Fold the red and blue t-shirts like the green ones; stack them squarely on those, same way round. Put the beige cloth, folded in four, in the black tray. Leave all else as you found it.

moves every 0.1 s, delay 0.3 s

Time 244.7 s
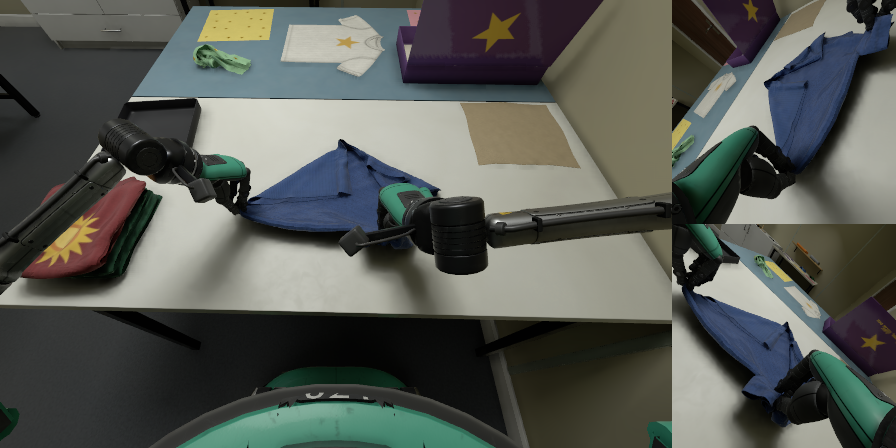C558 R521606312498600510483490598000t514539624i521552626m504550625r488547622l472549609e609538274 L450614330494599492438490422000t516462625i522450625m508452626r487453622l473451610e389575248 E500551

hold
R500494502501499500500 L500494501501499500500
R501488504 L501489501502499499500
R502484505501498501500 L501485502503499498500
R502483505501498501500 L501484502502499498500
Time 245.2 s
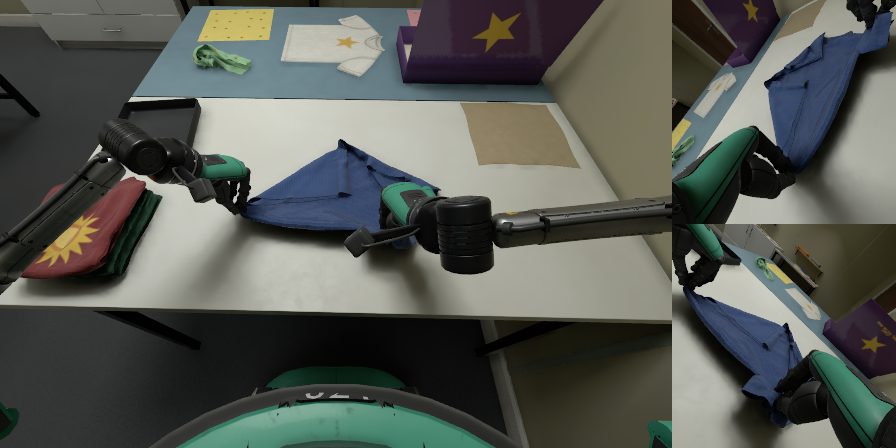C558 R521606312498599510483490598000t514539624i521552626m504550625r488547622l472549609e609538274 L450614330494599492438490422000t516462625i522450625m508452626r487453622l473451610e389575248 E500551

R501482506502498500500 L501483503502498498500
R501481507502498500500 L501481503503498498500
R502480507e504488496 L501481504503498498500
R502478508502498501500 L501480504504498498500
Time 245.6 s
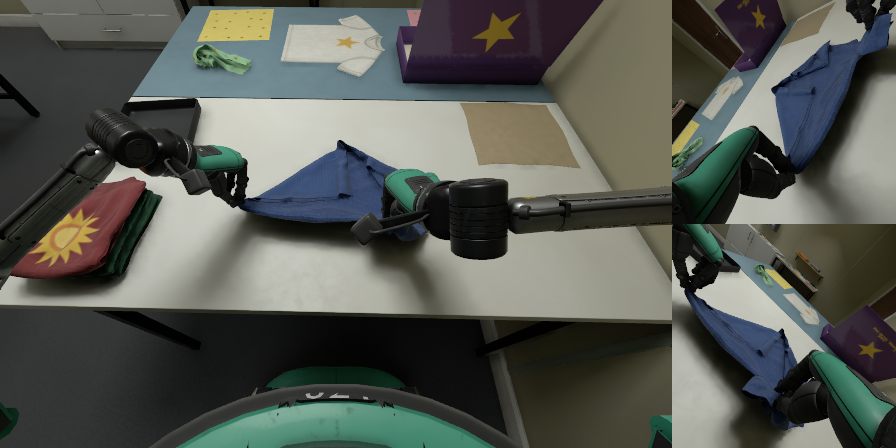C558 R522599315497599512480487597000t514539624i521552626m504550625r488547622l472549609e611535272 L451607332497600495440494420000t516462625i522450625m508452626r487453622l473451610e388573249 E500551

R502477509502498501500 L502478505504498498500
R502477509502497500500 L502478505504498497500
R502476510502497500500 L502477506504498497500
R502475511502497501500 L501477506504497497500
